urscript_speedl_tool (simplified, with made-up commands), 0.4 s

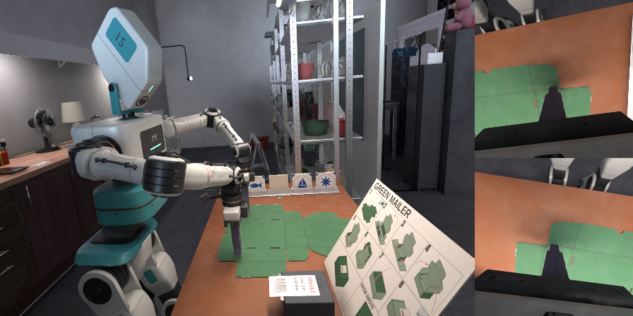R -42 521 898, 1 100 3, 10 -3 99, 0. L -1 521 1243, 1 100 -2, 10 2 99, 0. Base. Camera 552, -2 23 97, 100 8 0

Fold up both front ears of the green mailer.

right: speedl(in_tool([0.067, -0.058, 0.053, 0.05, 0.00, 0.06]), a=5)
right: rq_move(255)
left: speedl(in_tool([0.052, 0.062, 0.050, -0.05, 0.01, 0.05]), a=5)
left: rq_move(255)
set_base([-0.001, 0.000, 0.001])
